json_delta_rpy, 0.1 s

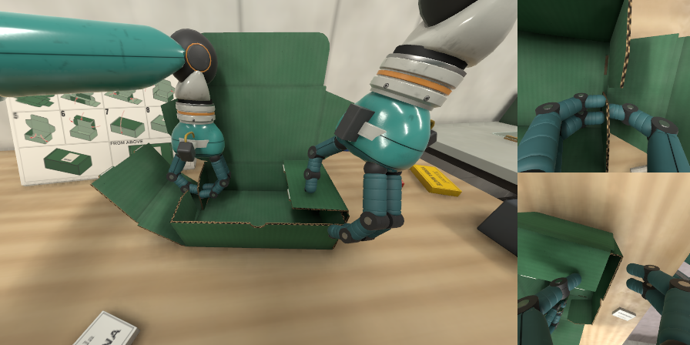R 373 -93 98, 2 27 -96, -96 -27 -10, 61, tips 0 -39 139, 12 38 140, -12 39 140. L 468 115 39, -14 8 -99, -2 100 8, 0, tips 0 10 128, 12 -5 130, -12 -6 128. Base. Head 0 33. Camera 195 0 270, 84 0 -54, 0 -100 0

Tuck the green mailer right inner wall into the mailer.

{"right": {"position": {"x": 1.2, "y": -2.3, "z": -3.6}, "rotation": {"roll": -1.4, "pitch": -1.0, "yaw": 3.0}, "grip": 0.50}}
